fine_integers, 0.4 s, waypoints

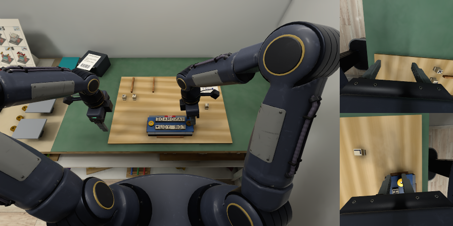R 406 -98 877, -12 -15 -98, -99 0 12, 28. L 391 260 900, 0 0 -100, 100 0 0, 82. Base. Head 0 58. Camera 42 1 1497, 54 0 -84, 0 -100 0
40636,-9789,87659,20934,-20781,295,2834,39086,25961,89954,22175,22225,-62,8212,0,0,0,2,10037

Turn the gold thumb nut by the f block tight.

40313,-8272,87102,20917,-20767,323,2880,39088,25958,89953,22174,22224,-62,8212,-15,-1,1,6,10037
